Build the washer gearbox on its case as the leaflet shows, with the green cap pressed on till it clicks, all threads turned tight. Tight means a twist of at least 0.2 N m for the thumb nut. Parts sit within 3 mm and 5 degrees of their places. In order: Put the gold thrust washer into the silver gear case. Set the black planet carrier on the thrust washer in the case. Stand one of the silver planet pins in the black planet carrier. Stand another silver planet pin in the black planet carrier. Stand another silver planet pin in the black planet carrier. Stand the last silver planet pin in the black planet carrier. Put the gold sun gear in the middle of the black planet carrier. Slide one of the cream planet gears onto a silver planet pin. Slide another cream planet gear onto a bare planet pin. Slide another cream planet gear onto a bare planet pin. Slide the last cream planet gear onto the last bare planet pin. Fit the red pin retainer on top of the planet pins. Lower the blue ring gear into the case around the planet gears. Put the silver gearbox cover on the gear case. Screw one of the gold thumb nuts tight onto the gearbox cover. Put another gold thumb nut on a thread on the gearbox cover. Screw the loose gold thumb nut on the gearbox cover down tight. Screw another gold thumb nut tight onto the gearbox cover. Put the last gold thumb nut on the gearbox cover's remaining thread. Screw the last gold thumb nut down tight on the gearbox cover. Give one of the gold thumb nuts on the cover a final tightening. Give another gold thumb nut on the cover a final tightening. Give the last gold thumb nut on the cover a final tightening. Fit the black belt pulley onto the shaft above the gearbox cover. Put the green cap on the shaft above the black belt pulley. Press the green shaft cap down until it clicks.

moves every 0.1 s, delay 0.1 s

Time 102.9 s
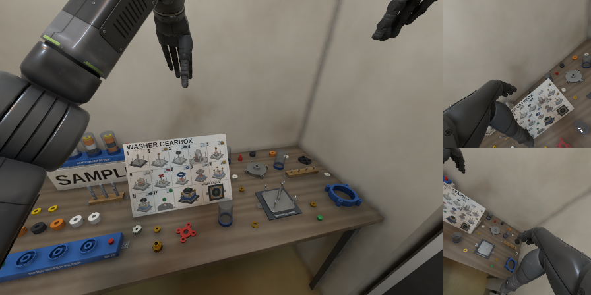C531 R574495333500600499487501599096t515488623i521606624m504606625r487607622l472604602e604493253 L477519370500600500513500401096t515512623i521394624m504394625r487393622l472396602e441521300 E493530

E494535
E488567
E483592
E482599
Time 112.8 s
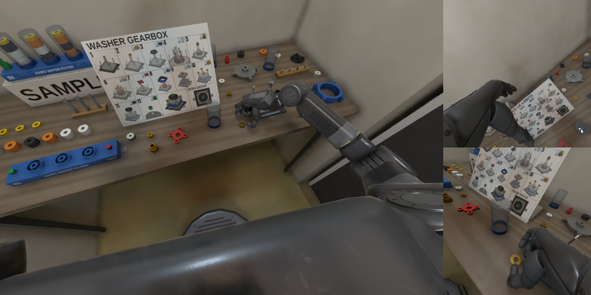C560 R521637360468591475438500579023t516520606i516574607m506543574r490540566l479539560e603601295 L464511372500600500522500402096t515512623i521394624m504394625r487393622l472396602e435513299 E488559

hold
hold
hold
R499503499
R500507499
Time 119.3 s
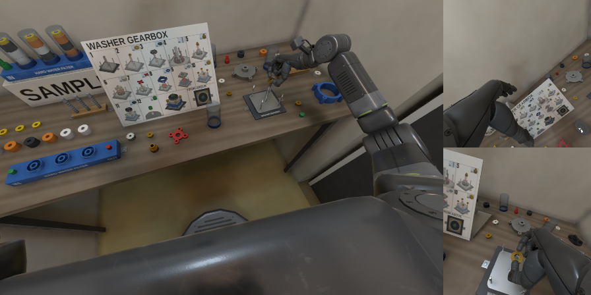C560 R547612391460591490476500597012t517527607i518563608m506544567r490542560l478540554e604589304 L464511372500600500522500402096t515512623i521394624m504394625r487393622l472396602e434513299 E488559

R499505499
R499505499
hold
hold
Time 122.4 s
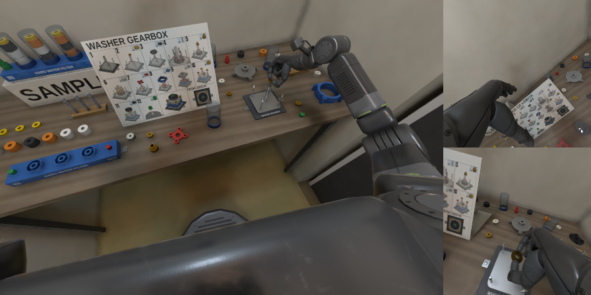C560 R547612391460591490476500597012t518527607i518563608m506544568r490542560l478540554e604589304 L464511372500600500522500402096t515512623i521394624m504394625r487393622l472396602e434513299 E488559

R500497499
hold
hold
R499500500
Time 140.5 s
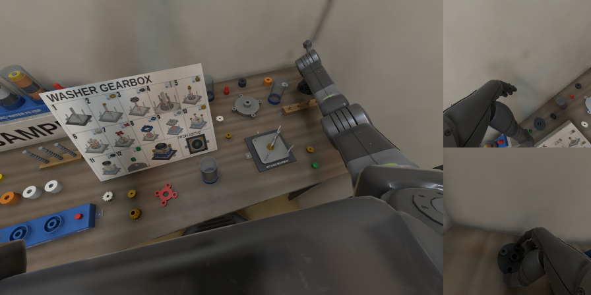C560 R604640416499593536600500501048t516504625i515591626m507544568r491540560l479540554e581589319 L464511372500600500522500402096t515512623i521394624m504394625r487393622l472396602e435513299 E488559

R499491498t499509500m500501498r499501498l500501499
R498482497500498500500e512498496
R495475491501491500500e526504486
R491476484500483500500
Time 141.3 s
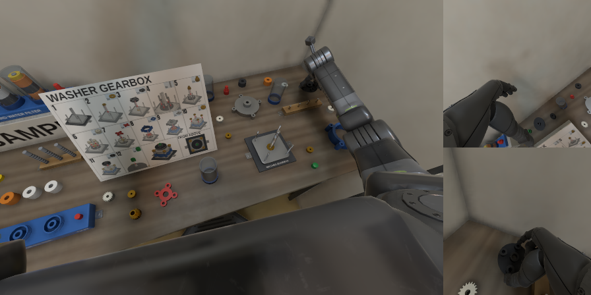C560 R599630408489593534595500530049t515504624i515591626m506545565r490542557l479541553e598593307 L464511372500600500522500402096t515512623i521394624m504394625r487393622l472396602e434513299 E488559

R479483470500464500500
R480484470500464501500
R480486470500463501500
R480486471500463501500
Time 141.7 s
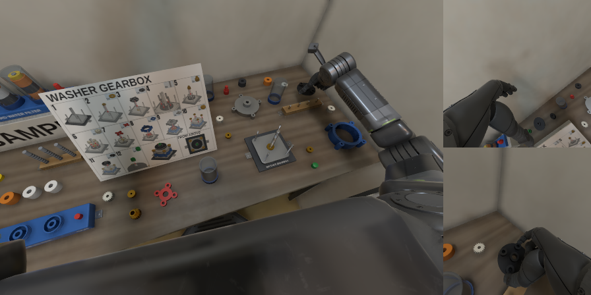C560 R592625399478594527576499565049t515504624i515591626m506545565r490542557l479541553e614589294 L464511372500600500522500402096t515512623i521394624m504394625r487393622l472396602e434513299 E488559

R479486471500463501500
R479486472501464501500
R480486472501464501500
R480486472501464501500
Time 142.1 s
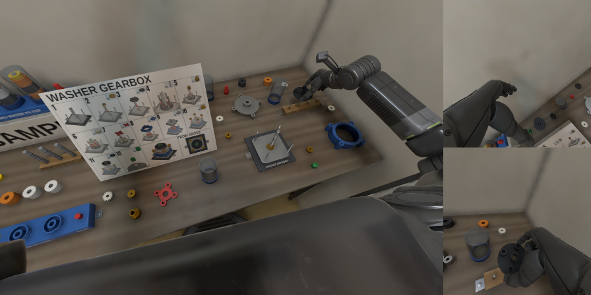C560 R584620387467594513537500593049t515504624i515591626m506545565r490542557l479541553e624579285 L464511372500600500522500402096t515512623i521394624m504394625r487393622l472396602e434513299 E488559

R480485472500464501500
R479486472500464501500
R479486473500464500500
R478486473501464501500
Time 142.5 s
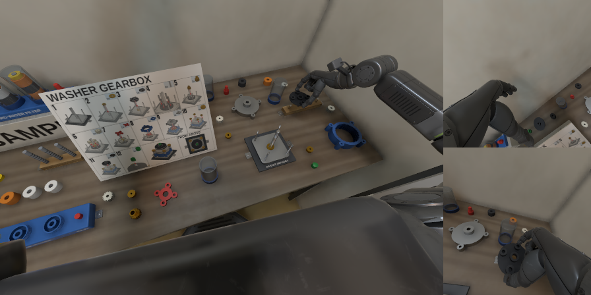C560 R575615374465593494485500599049t515504624i515591626m506545565r490542557l479541553e628572281 L464511372500600500522500402096t515512623i521394624m504394625r487393622l472396602e434513299 E488559

R478485472501464501500
R478486472500464501500
R478487472500464500500
R477487472500464500500
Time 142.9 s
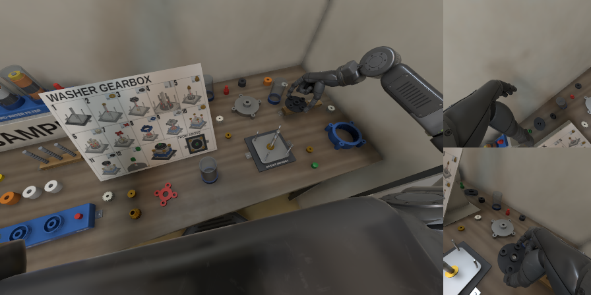C560 R568611363471594480442500581049t515504624i515591626m506545565r490542557l479541553e626574283 L464511372500600500522500402096t515512623i521394624m504394625r487393622l472396602e434513299 E488559

R477487471500465500500
R477487470499465500500
R476488470499465500500
R476489470499464500500
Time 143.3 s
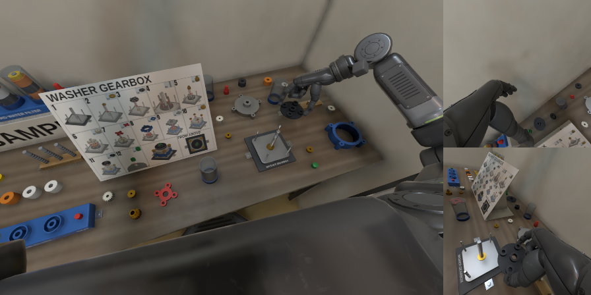C560 R560607352484594469411500546049t515504624i515591626m506545565r490542557l479541553e622578290 L464511372500600500522500402096t515512623i521394624m504394625r487393622l472396602e434513299 E488559

R476492470500464500500
R477495470500465500500
R479497472500468500500
R481499475499471500500e485501517
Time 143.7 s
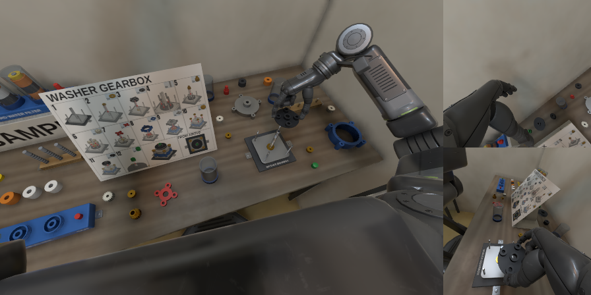C560 R552604340500594465400500501049t515504624i515591626m506545565r490542557l479541553e614582298 L464511372500600500522500402096t515512623i521394624m504394625r487393622l472396602e434513299 E488559

R485503481499478500500e492496512
R490507486500486500500
R495507492500493500500
hold
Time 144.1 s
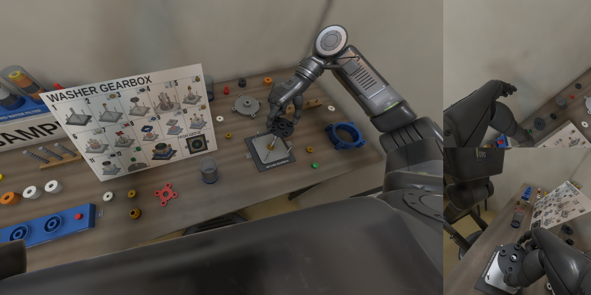C560 R547605333511593466405500470049t515504624i515591626m506545565r490542557l479541553e610582303 L464511372500600500522500402096t515512623i521394624m504394625r487393622l472396602e435513299 E488559

hold
hold
hold
R499502499
R499505500500501500500
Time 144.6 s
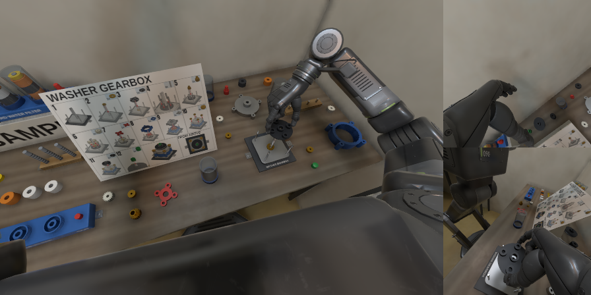C560 R546606332512593466405500468049t515504624i515591626m506545565r490542557l479541553e610583303 L464511372500600500522500402096t515512623i521394624m504394625r487393622l472396602e434513299 E488559

R499506500
R500505499
R499505498
R499504498
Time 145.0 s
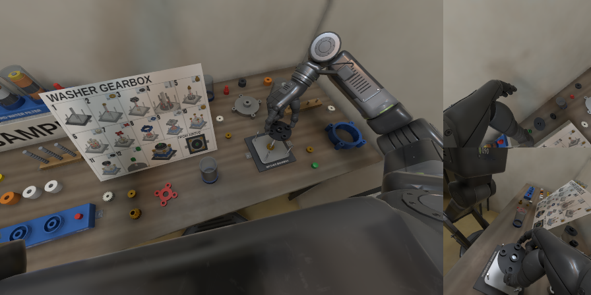C560 R546609332511593466405500469049t515504624i515591626m506545565r490542557l479541553e610584303 L464511372500600500522500402096t515512623i521394624m504394625r487393622l472396602e434513299 E488559

R499502499
hold
hold
hold
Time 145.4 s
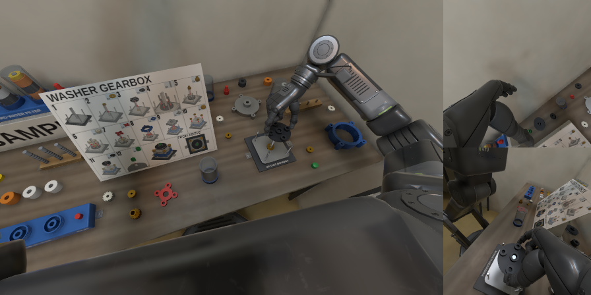C560 R546610332511593466405500469049t515504624i515591626m506545565r490542557l479541553e610584302 L464511372500600500522500402096t515512623i521394624m504394625r487393622l472396602e434513299 E488559

R499503499
R499507499501500500500
R499511499
R500514499
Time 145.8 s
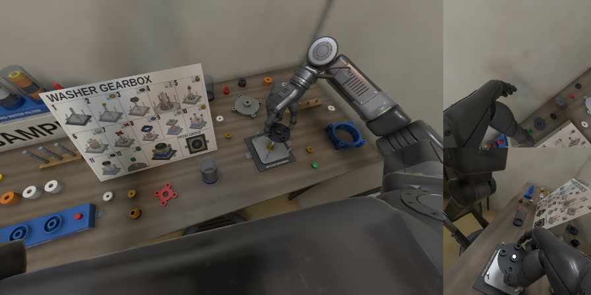C560 R546611332511593466405500469049t515504624i515591626m506545565r490542557l479541553e610585302 L464511372500600500522500402096t515512623i521394624m504394625r487393622l472396602e434513299 E488559

R500519498
R499524498
R499527499
R499528499
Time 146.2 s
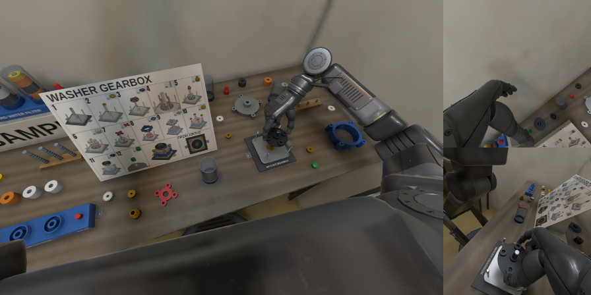C560 R547617332511593466405500469049t516504624i515591626m506545565r490542557l479541553e610587300 L464511372500600500522500402096t515512623i521394624m504394625r487393622l472396602e435513299 E488559

R499525499
R499521499
R499516499
R499512499
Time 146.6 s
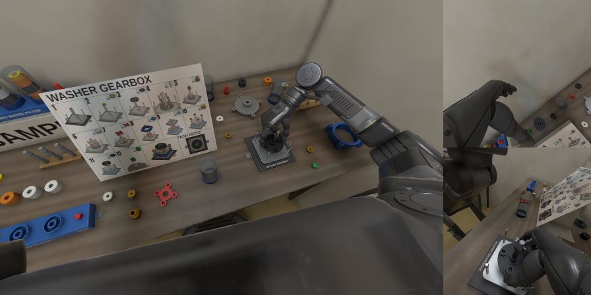C560 R546629332511593466405500469049t516504624i515591626m506545565r490542557l479541553e609590299 L464511372500600500522500402096t515512623i521394624m504394625r487393622l472396602e434513299 E488559

R499508499
R500505499
hold
hold
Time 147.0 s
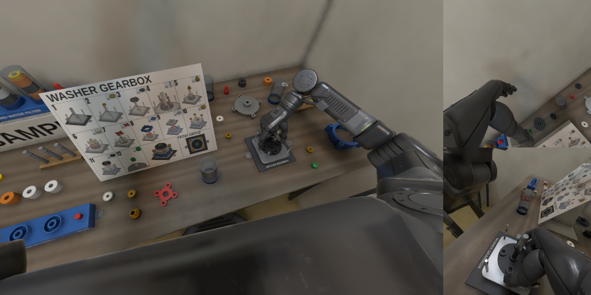C560 R546633332511593466405500469049t516504624i515591626m506545565r490542557l479541553e608591298 L464511372500600500522500402096t515512623i521394624m504394625r487393622l472396602e434513299 E488559

R499499499
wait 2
Rt500504500i500496500
R499499499499500500500t500499500i500499500
Ri500501500
R499498499t500499500i500502500
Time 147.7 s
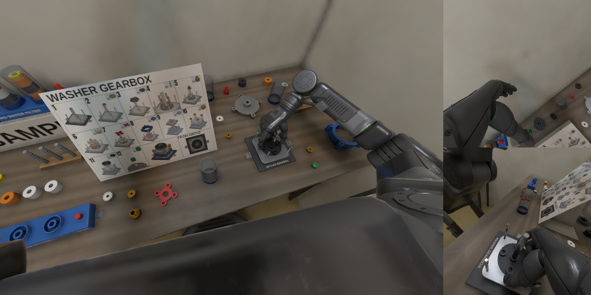C560 R546633332511593466405500469050t515503624i515591625m506545565r490542557l479541553e608592298 L464511372500600500522500402096t515512623i521394624m504394625r487393622l472396602e434513299 E488559

R500492499t500498500i500502500
R500483499t500497500i500503500
R500473499t500495500i500503500m500500501r500499501l500500501
R499467499m500499505r500498503l500500503
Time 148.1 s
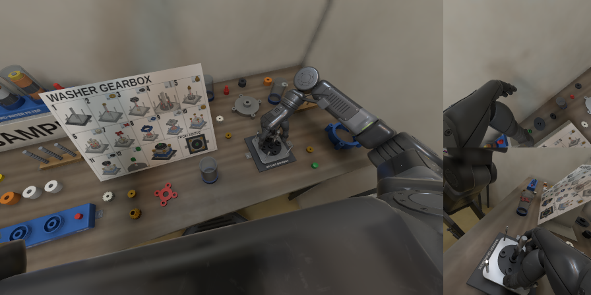C560 R547630332511593465405500469055t515500624i515595625m506545565r490542557l479541553e608591299 L464511372500600500522500402096t515512623i521394624m504394625r487393622l472396602e434513299 E488559

R499464499t500498500m500500506r500497504l500500503
R499464499m500500506r500499506l501498505
R499468499m500500504l501498503
R499475499m500499503r500501503l500499503
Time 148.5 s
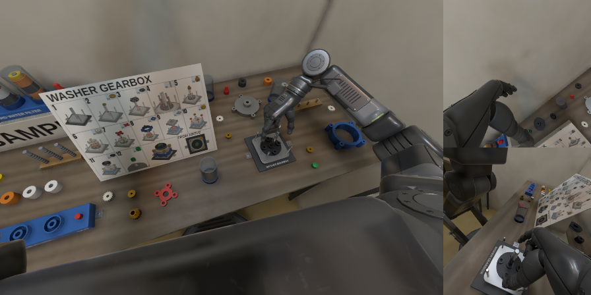C560 R546617332511593466405500469058t515497624i515596625m506544572r490540563l479540557e609587301 L464511372500600500522500402096t515512623i521394624m504394625r487393622l472396602e434513299 E488559

R500486499r500500502
R500493499l500500501
Rr500500501
hold
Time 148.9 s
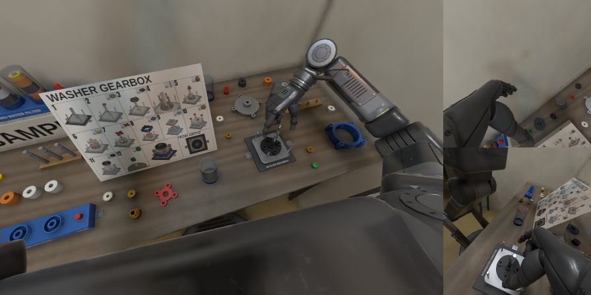C560 R547612332511593465405500469058t515497624i515596625m506543574r490540566l478539559e609585302 L464511372500600500522500402096t515512623i521394624m504394625r487393622l472396602e435513299 E488559

hold
R499493499t500507500i500495500
R499486499t500512500i500489500
R500477500501501500500t499513500i500489500e503489504
R502475502t499512500i500489500e506483504
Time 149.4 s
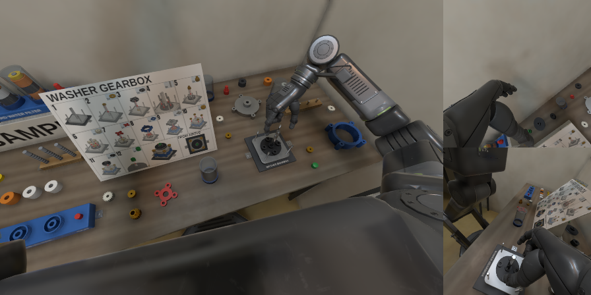C560 R546610332511593465405500469048t515503624i515590626m506543574r490540566l478539559e609585302 L464511372500600500522500402096t515512623i521394624m504394625r487393622l472396602e434513299 E488559

R509481510503504500500t500511500i500489500e509480502
R516492519504506501500t500510500i500488500e509485498
R522504528506509502500t500509500i500488500
R526511533507511502500t500509500i500488500
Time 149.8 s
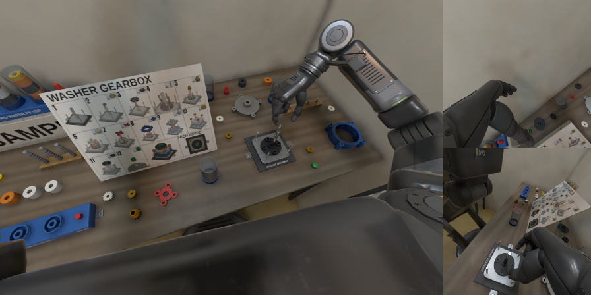C560 R551604338508595469403500474024t515519624i515573626m507543574r490540566l478539559e612579303 L464511372500600500522500402096t515512623i521394624m504394625r487393622l472396602e435513299 E488559

R529516537508512501500t500509500i500494500
R530518538509512501500t501500500
R530519538509512501500t501511497i502486496m500500499r500500499l500500499
R530519538509512500500t500502500i500497500m500500501r499500500l501500500
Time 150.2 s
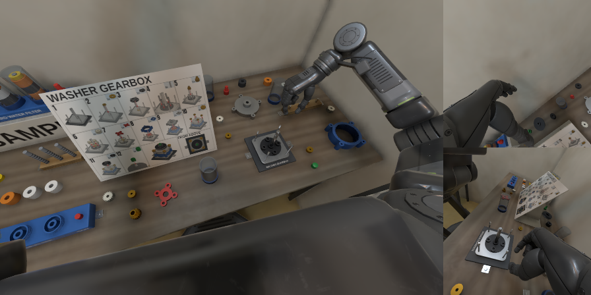C560 R561610353502597477401499490012t515526624i515565626m507543574r490540566l478539559e614578301 L464511372500600500522500402096t515512623i521394624m504394625r487393622l472396602e434514299 E488559

R530519539509513499500t500504499i500496499m499500500r499500500
R530520539510513499500t501515496i502487495m500500498r500500498l500500498
R529519538509512499500t500499500i500501500m500501500r501500500l500500501
R527517535509511499500t501505499i501497499m500500499r500500499l500500499
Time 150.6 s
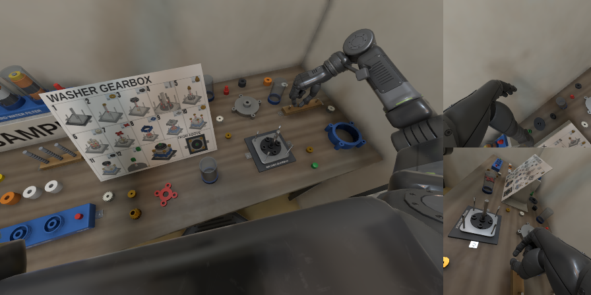C560 R573618368499599489400500507000t516538622i517551622m506543573r490540565l479539558e613579301 L464511372500600500522500402096t515512623i521394624m504394625r487393622l472396602e434514299 E488559

R523515531508510499500t499493502i498511503m500500502r500500501l500500501
R520513525507509498500m500500501r500500501
R515510519505506498500
R510507514504504499500t500498501
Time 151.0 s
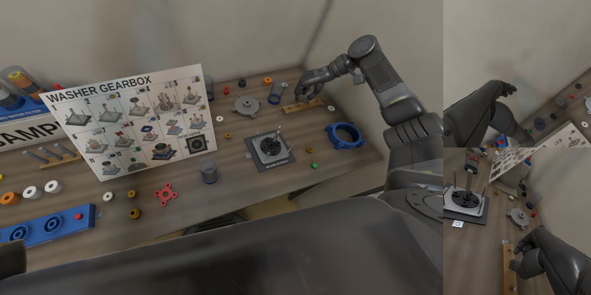C560 R582625380499600498402500519005t515532624i515562625m506544574r490540566l478539559e610580304 L464511372500600500522500402096t515512623i521394624m504394625r487393622l472396602e434514299 E488559

R504504507
hold
hold
R499498498500501499500
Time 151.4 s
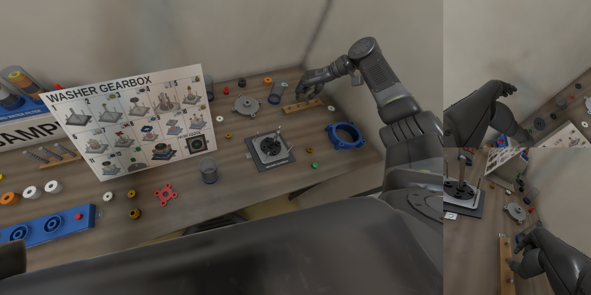C560 R584627383499600500402499521007t515531624i515563625m506544574r490540566l478539559e609580305 L464511372500600500522500402096t515512623i521394624m504394625r487393622l472396602e434514299 E488559

hold
hold
hold
R500503499
R500507499
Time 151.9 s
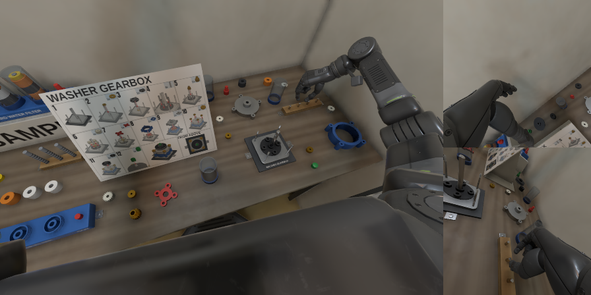C560 R584627383500600500403500522007t515531624i515563625m506544574r490540566l478539559e609580305 L464511372500600500522500402096t515512623i521394624m504394625r487393622l472396602e434514299 E488559

R499512499
R499514499
R499513499
R499510499
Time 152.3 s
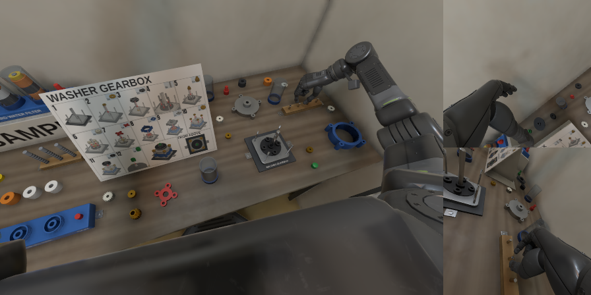C560 R584631383500600500402500522007t515531624i515563625m506544574r490540566l478539559e608582305 L464511372500600500522500402096t515512623i521394624m504394625r487393622l472396602e434514299 E488559

R499505499
hold
hold
hold
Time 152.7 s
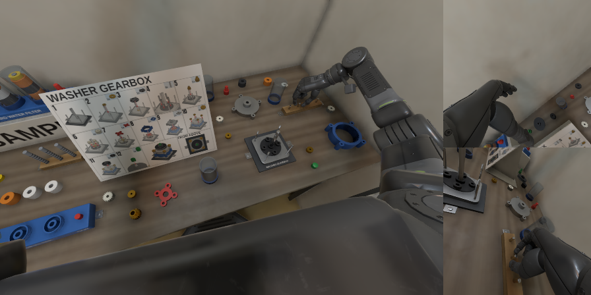C560 R584634383500600500402500522007t515531624i515563625m506544574r490540566l478539559e607583305 L464511372500600500522500402096t515512623i521394624m504394625r487393622l472396602e434514299 E488559

Rt500506500i500496500
hold
Rt500505500i501495500
Rt500505500i501495500
Rt500505500i501495500
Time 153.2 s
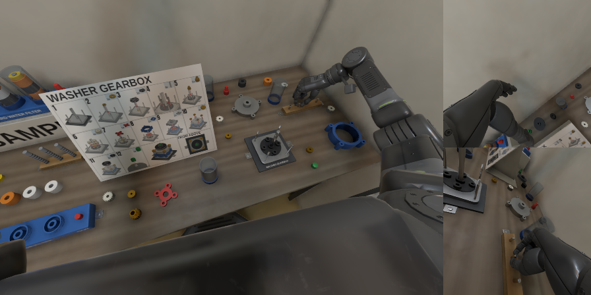C560 R584634384500600500402500522000t515537625i516558626m506544574r490540566l478539559e607583305 L464511372500600500522500402096t515512623i521394624m504394625r487393622l472396602e434514299 E488559

Rt500502499i500498499
Rt500503498i500497498m500500498r500500498l501500499
Rm500500497l501500498
Rm500500497r500500498
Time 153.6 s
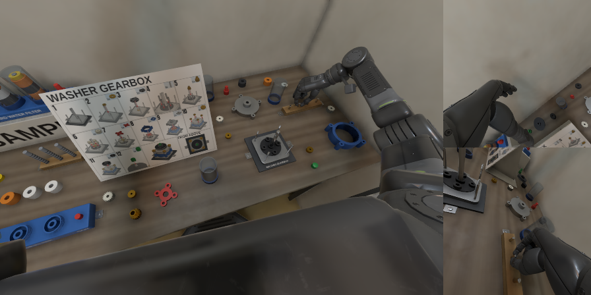C560 R584634384500600500402500522000t515537624i516557625m506544573r490540565l479539559e607583305 L464511372500600500522500402096t515512623i521394624m504394625r487393622l472396602e434514299 E488559

Rr500501498l500501498
hold
hold
R500495498
R500491498
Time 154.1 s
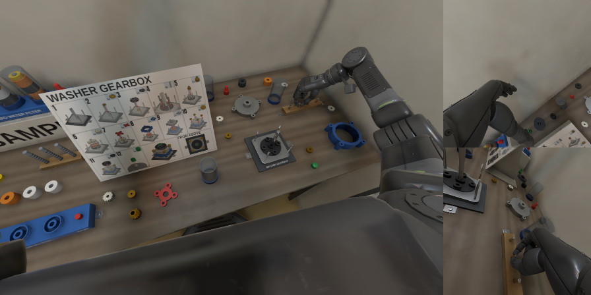C560 R584634384500600500402500522000t515537624i516557625m506544571r490541563l479540557e607583305 L464511372500600500522500402096t515512623i521394624m504394625r487393622l472396602e434514299 E488559

R500487499
R499485499
R499483499
R498482498500499501500
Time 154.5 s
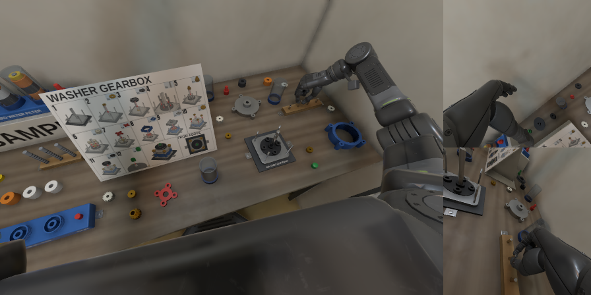C560 R584630383500600500402500522000t515537624i516557625m506544571r490541563l479540556e608582305 L464511372500600500522500402096t515512623i521394624m504394625r487393622l472396602e434514299 E488559

R495483492500495501500
R491486484500490500500
R484485474500483500500
R479481465500477500500
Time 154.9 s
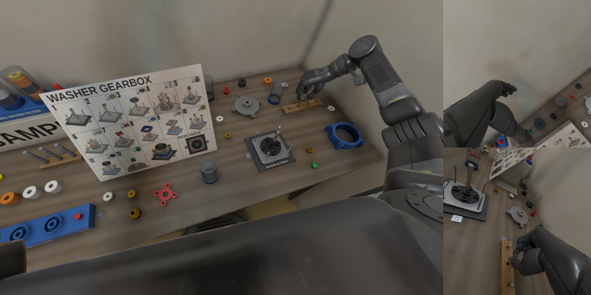C560 R582624380500600500401500514000t515537624i516557625m506544571r490541563l479540556e610580304 L464511372500600500522500402096t515512623i521394624m504394625r487393622l472396602e434514299 E488559

R473477457500471500500
R471475452500467500500
R468473449500465500500
R468473448499464500500
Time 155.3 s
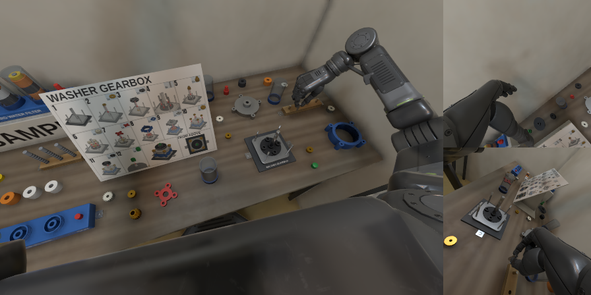C560 R572616364500600501403500476000t515537624i516557625m506544571r490541563l479540556e613579301 L464511372500600500522500402096t515512623i521394624m504394625r487393622l472396602e434514299 E488559

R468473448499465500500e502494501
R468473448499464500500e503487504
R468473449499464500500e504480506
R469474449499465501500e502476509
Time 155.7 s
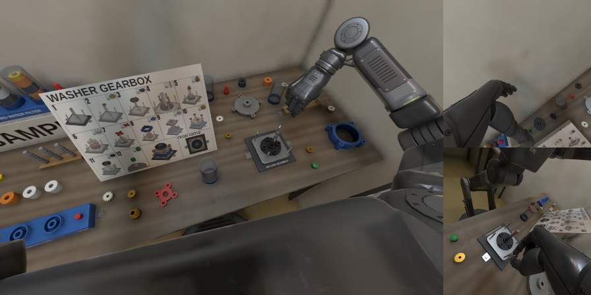C560 R561606345500600501424501435000t515537624i516557625m506544571r490541563l479540556e615576300 L464511372500600500522500402096t515512623i521394624m504394625r487393622l472396602e434513299 E488559

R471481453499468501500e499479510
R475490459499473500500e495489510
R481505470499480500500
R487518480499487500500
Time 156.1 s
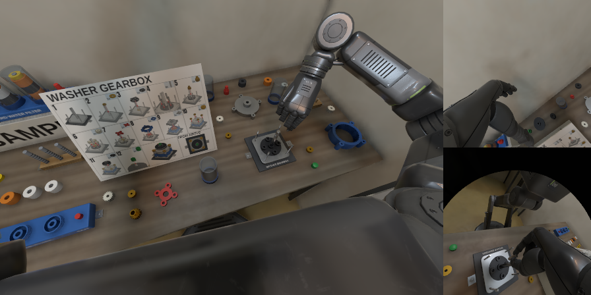C560 R552600329500600500453500412000t515537624i516557625m506544571r490541563l479540556e615569304 L464511372500600500522500402096t515512623i521394624m504394625r487393622l472396602e434513299 E488559

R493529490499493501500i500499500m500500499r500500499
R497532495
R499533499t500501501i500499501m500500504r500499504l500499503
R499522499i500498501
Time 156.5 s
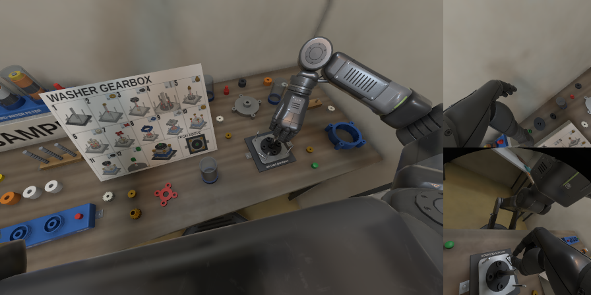C560 R549610324500600499464499407000t515540623i516555625m506544570r490541562l479540556e613573304 L464511372500600500522500402096t515512623i521394624m504394625r487393622l472396602e435513299 E488559

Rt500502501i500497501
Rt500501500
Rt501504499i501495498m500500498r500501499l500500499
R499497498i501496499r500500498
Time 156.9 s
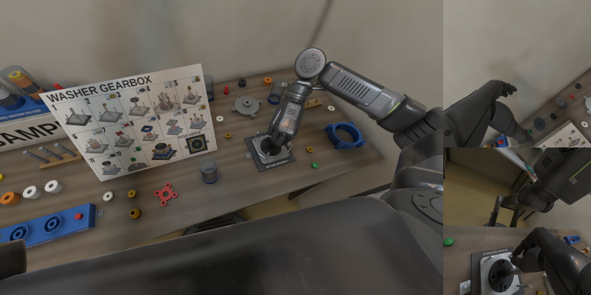C560 R549616324499600499464499407000t515541625i516553626m506544574r490540566l478539559e613575303 L464511372500600500522500402096t515512623i521394624m504394625r487393622l472396602e434513299 E488559

R498492496t500495500i500505500m500500499r500500499
R498485495501500500500t500482501i499517501m500500501r500500501l501500501
R498478496t500476500i498524500
R498474497501499499500i499520498m500500501
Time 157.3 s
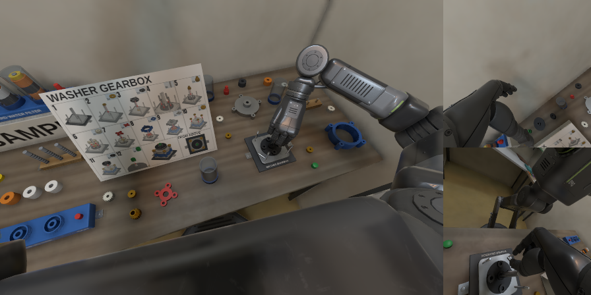C560 R548612323499600500464500407008t515530625i516563627m506544573r490540566l479539559e614574303 L464511372500600500522500402096t515512623i521394624m504394625r487393622l472396602e434513299 E488559

R498471498500496498500i500510498e496487510
R496473499499490497500i500503499e491484516
R493483499498483495500e485483522
R490495498498476493500e477486527
